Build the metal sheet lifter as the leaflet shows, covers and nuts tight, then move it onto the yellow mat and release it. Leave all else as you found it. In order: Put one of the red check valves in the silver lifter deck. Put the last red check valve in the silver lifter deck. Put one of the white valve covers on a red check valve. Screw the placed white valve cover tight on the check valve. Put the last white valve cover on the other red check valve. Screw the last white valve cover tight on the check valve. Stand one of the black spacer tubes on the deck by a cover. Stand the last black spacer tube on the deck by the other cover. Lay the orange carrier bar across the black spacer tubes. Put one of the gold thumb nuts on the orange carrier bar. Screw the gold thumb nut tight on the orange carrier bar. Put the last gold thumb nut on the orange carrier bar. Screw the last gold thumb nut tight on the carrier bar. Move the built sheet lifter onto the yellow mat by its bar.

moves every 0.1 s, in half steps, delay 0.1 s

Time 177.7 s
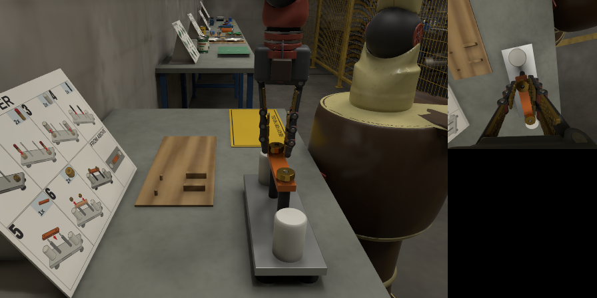C524 R524562397500600499596500474028e581421448

R500496500500622500500
R500496500500622502500
R500496500500620502500
R500496500500620502500
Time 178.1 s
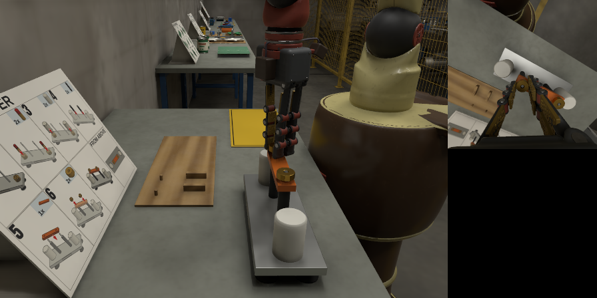C524 R525562397499600500542500409028e581421448

R500496500500622502500
R500496500502622502500
R500496500502622500500
R500496500500620500500
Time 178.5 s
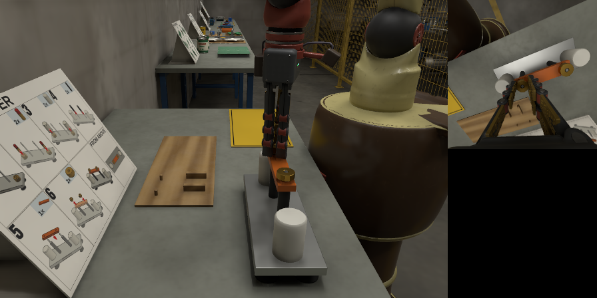C524 R525562397499600501457500410028e581421448

R500496502500620502500
R500496502502622502500
R500496502502622502500
R500496502500620502500
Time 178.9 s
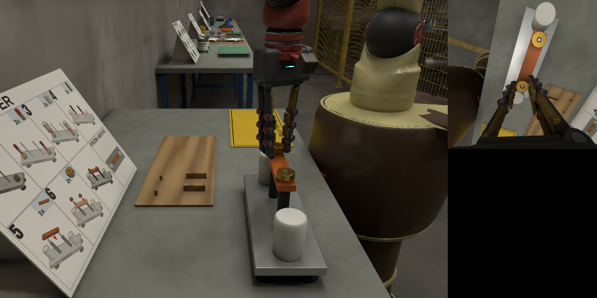C524 R525562397500600501403500475028e580421448

R500496502500620502500
R500496502500612502515
R500496502500570502509
R500496502500526502500
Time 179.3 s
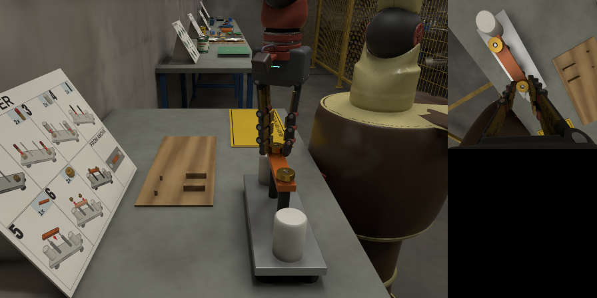C524 R524562397501600501416500554028e580421448

hold
R502496502500500500500
hold
hold
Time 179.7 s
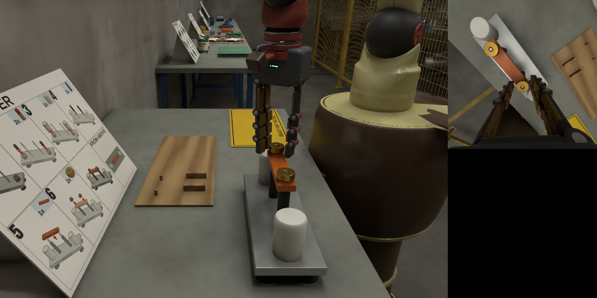C524 R524562396501600501418500558038e580421448

R501498504
R501498504500492500500
R501498504500452500500
R500496502500408500500
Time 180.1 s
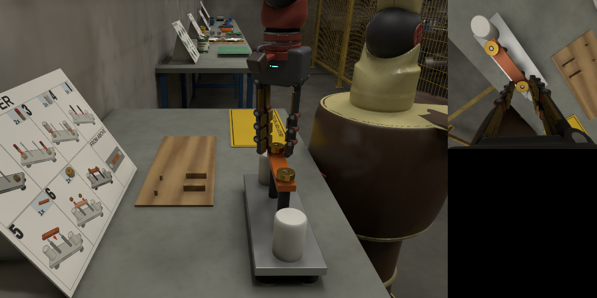C524 R524562397501600501415500553037e580421448

R502496502498384500500
R503496503498380500500
R501496504498380498500
R501498504500382498500
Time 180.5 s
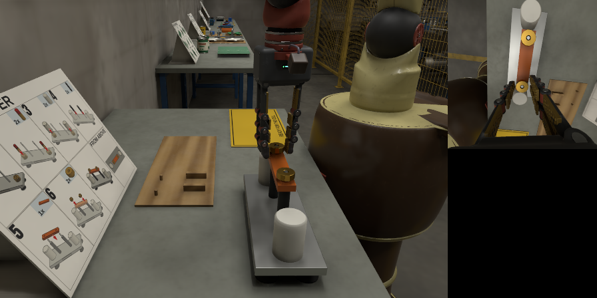C524 R524562396499600501404499473037e580421448

R501498504500382500500
R502498502498380500500
R502496502498380498500
R501496504500382498500
